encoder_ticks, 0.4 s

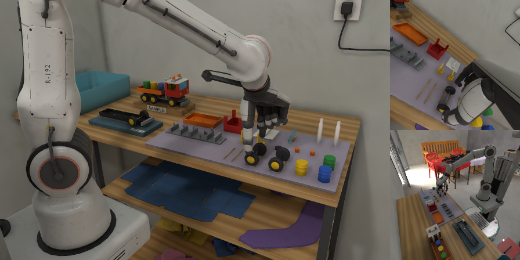R joints 41 0 121 32 44 -85, 508 -239 77, 1 1 -100, 100 4 1, 58, tips 21 12 177, 21 121 178, 9 62 105, -14 57 94, -30 56 85. Torso joints 375. Base. Camera -258 -545 465, 76 51 -40, 55 -84 -3
2509,2053,3428,2417,2545,1082,58,21,12,177,21,121,178,9,62,105,-14,57,94,-30,56,85,375,0,0,2048

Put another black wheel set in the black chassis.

2509,2058,3432,2426,2529,1076,58,21,12,177,21,121,178,9,62,105,-14,57,94,-30,56,85,375,0,0,2048
